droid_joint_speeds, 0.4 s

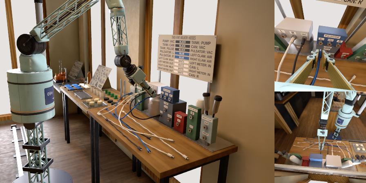R joints 3 51 122 -45 -39 7, 853 107 235, 56 42 -72, 60 -80 1, 14. Torso joints 335. Base. Camera 947 -1480 639, -12 96 -24, 99 13 2

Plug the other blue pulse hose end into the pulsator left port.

[-0.02, 0.03, -0.05, -0.01, 0.01, 0.04, 1.00, 0.000, 0.000, 0.000, 0.000]
